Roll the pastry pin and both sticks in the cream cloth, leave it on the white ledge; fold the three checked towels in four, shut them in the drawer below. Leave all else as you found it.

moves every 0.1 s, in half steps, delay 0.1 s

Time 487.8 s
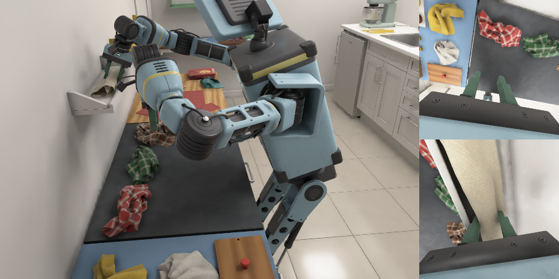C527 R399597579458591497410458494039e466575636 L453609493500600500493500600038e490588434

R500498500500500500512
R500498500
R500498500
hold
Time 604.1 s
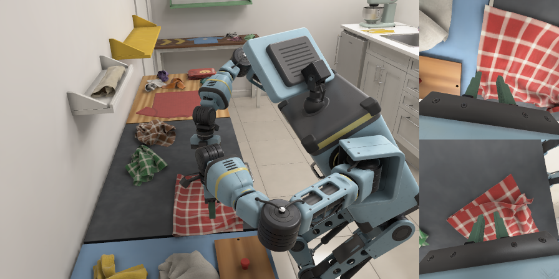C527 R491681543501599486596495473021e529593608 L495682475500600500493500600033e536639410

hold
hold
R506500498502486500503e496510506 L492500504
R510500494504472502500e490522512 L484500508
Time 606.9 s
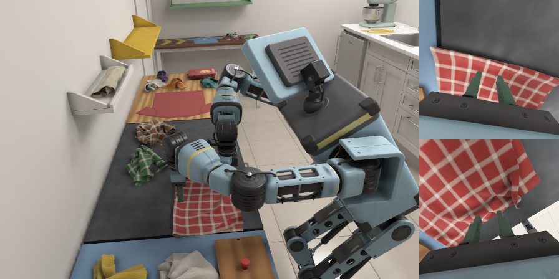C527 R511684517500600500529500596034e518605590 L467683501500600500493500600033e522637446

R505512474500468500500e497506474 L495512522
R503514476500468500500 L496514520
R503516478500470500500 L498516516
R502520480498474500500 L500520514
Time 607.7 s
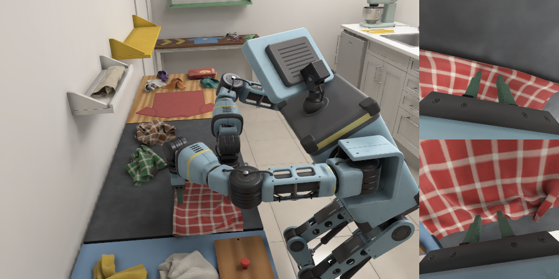C527 R512692509500600498493502600034e516612582 L466692507500600500493500600033e521641452

hold
hold
R504504502 L502504502
R508508504 L502508504
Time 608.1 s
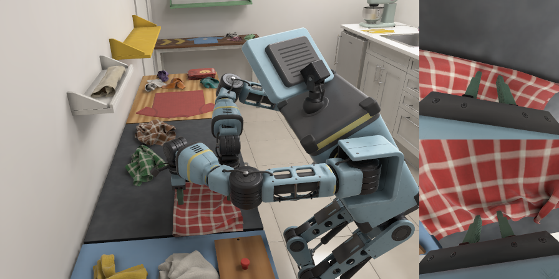C527 R513692509500600498493502600034e516612582 L466692507500600500493500600033e521641452

R510508506 L502510504
R510508504 L504510504
hold
R502502500500500498500
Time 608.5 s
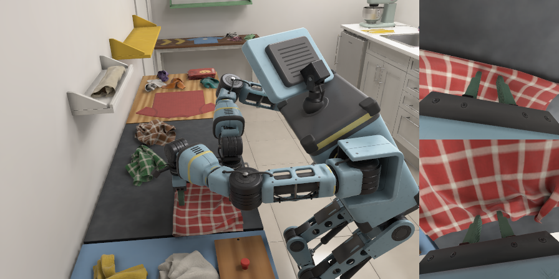C527 R514694510500600498493502600034e516612583 L467694508500600500493500600033e521642452

hold
hold
hold
R500502500 L500504500
R500506500 L500508500
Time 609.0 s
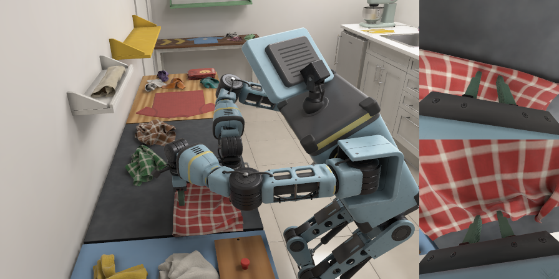C527 R514694510501600498493502600034e515613583 L467694508500600500493500600033e521642452

R500508500 L500508500
R500508500 L500508500
R500506500 L500508500
R500506500 L500510500500500498500
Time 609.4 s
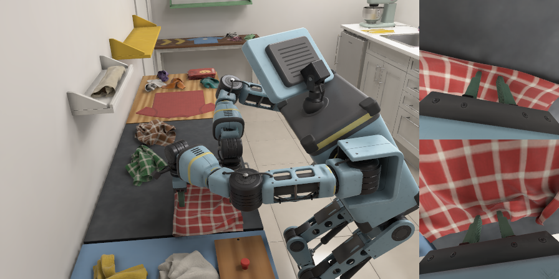C527 R515695510501600498493502600034e515613583 L467695508500600500493500600033e521643452

R500508500
R500508500500500500500
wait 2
R500508500500500500495 L500510500500500500495
L500508500
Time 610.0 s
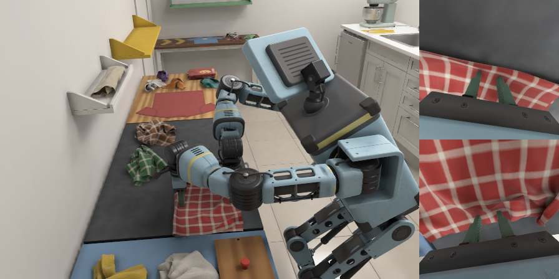C527 R514695510500600498493502600034e515613583 L467695508500600500493500600033e521643452

hold
hold
R500508502500500500495 L500510500500500500495
hold
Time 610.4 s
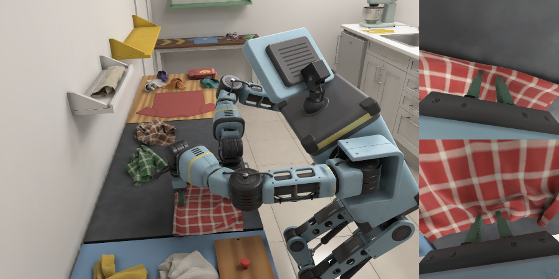C527 R515695510500600498493502600025e515613583 L467695508500600500493500600024e521643452

hold
L498508500
R500508500502500498495 L498508500500500498495
hold
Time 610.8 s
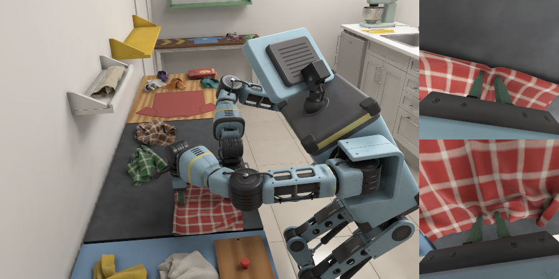C527 R515695510500600498493502600020e515613582 L467695508500600500493500600020e521643452

R500508502500500500497 L500510500
hold
R500508502500500500497 L500508500500500500495
hold
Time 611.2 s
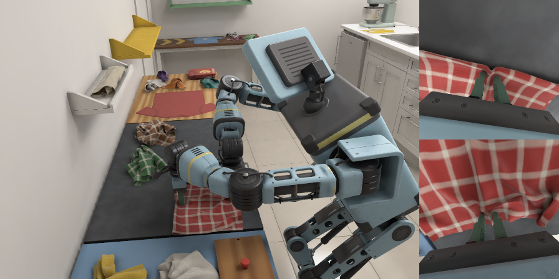C527 R515695510500600497493503600015e515613583 L467695508500600500493500600015e521643452

L500510498500500500497
hold
R500508502502500498495 L500510500498500498497
hold
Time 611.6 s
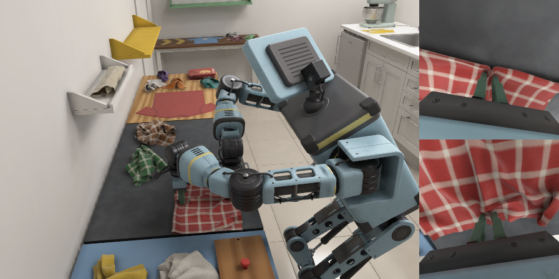C527 R515695510500600498493502600011e515614583 L467695508500600500493500600011e521643453

R498508502500500500497
L500508498500500500500
R500508502500500500497 L500508498500500500497
L500510500500500500497
